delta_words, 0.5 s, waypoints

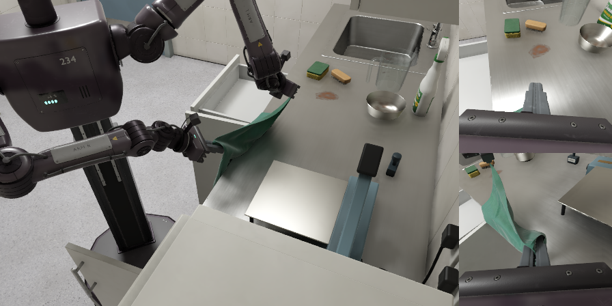R -62 766 824, 75 57 34, 37 7 -93, 2. L 190 739 1082, 53 64 56, 70 5 -71, 0. Camera 1788, -3 69 72, 100 4 0

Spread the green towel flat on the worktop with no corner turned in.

R right 11 down 42 near 27 tipnear 1 cw 2 tipright 2 close 2 L right 45 down 56 near 66 tipnear 3 cw 5 tipright 1 open 1
